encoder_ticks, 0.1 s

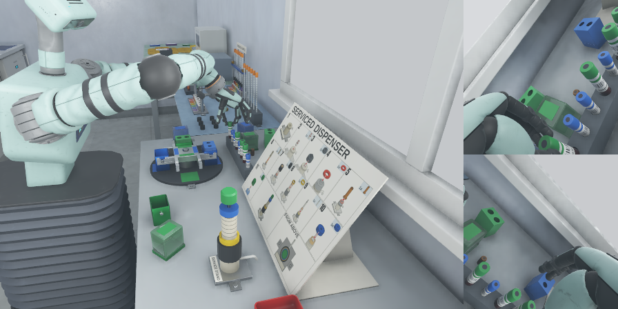R joints 114 46 -88 98 -135 90 -122, 569 -45 174, 0 0 -100, 100 -7 0, 79, tips 12 -7 104, 18 85 106, 3 85 105. L joints 79 52 -56 100 82 -86 73, 594 119 100, 0 0 -100, -96 27 0, 12, tips 13 -25 104, 18 -49 105, 4 -49 105. Torso joints 202. Base. Camera 384 -1005 544, 17 88 -45, 98 -19 -1
3348,2576,1051,3162,514,3070,663,79,12,-7,104,18,85,106,3,85,105,2943,2642,1405,3180,2979,1070,2882,12,13,-25,104,18,-49,105,4,-49,105,202,0,0,2048

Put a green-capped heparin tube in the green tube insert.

3329,2567,1041,3022,538,3026,589,80,12,-8,105,18,86,105,4,86,105,2953,2644,1408,3180,2992,1061,2884,0,14,-38,100,17,-41,102,4,-45,104,202,0,0,2048
